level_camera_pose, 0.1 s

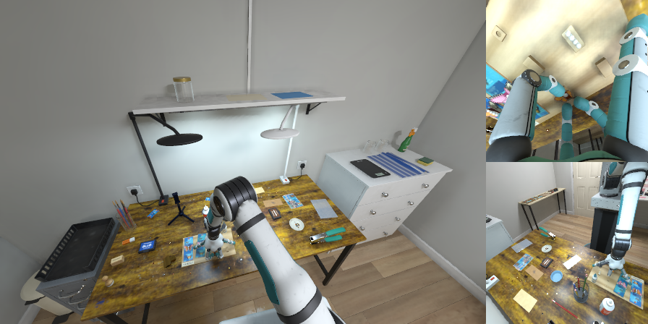R -157 927 473, -5 100 -6, 15 -6 -99, 23, tips 0 -19 132, 111 -36 131, 11 16 132, -12 16 133, -110 -35 132. Base. Camera 943, 0 56 83, 100 0 0
R461732368495600494515494401023t500500500i500500500m500500500r500500500l500500500 B500500500

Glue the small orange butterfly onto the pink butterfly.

R461732368495600494515494401019t500503501i502500498m498497500r502497500l497499497
